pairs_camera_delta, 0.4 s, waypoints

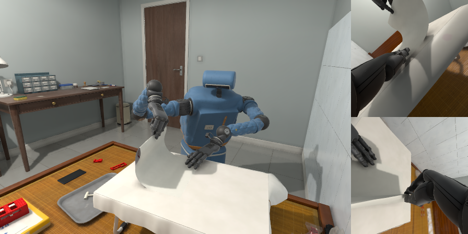R -87 78 828, -33 94 6, 58 26 -77, 0, tips 15 38 125, 24 51 125, 6 44 67, -13 42 60. L 124 252 966, -23 97 6, 68 12 72, 28, tips 58 -103 74, 33 -143 97, 6 -153 101, -22 -144 97. Camera 732, 1 -96 -28

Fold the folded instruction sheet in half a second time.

R: position x=+40 y=+6 z=-19 rotation rx=+6.8 ry=-4.6 rz=+16.0 thumb thumb_x=+2 thumb_y=+10 thumb_z=-3 index index_x=-1 index_y=-9 index_z=-3 middle middle_x=+0 middle_y=+0 middle_z=+1 ring ring_x=+0 ring_y=+0 ring_z=+1 | L: position x=+1 y=+4 z=+2 rotation rx=+1.2 ry=+0.6 rz=-1.3 grip=-15 thumb thumb_x=+0 thumb_y=+0 thumb_z=+0 index index_x=+0 index_y=+0 index_z=+0 middle middle_x=+0 middle_y=+11 middle_z=+10 ring ring_x=+0 ring_y=+0 ring_z=+0
